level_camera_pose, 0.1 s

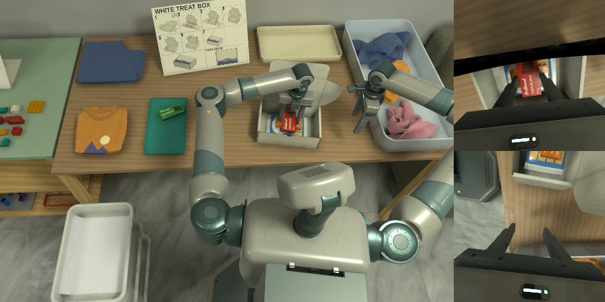R 522 1095 825, -1 100 0, 12 0 99, 76. L 275 1161 883, 0 100 0, 99 0 -12, 59. Base. Camera 1981, 1 85 53, 100 -1 0
R631774456499600500512500599076 L569790471500600500599500488059 B500500500

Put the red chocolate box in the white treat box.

R630774456500600500512500599076 L569786471500600500599500488071
